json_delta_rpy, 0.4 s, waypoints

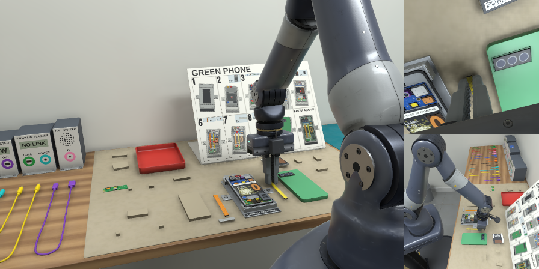R 383 -161 16, -14 7 -99, -46 -89 0, 7. Base. Camera -87 488 427, 71 -62 -34, -67 -74 -3

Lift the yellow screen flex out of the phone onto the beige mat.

{"arm": {"position": {"x": -0.2, "y": 0.7, "z": -0.9}, "rotation": {"roll": 0.0, "pitch": -0.2, "yaw": 0.0}, "grip": 0.20}}
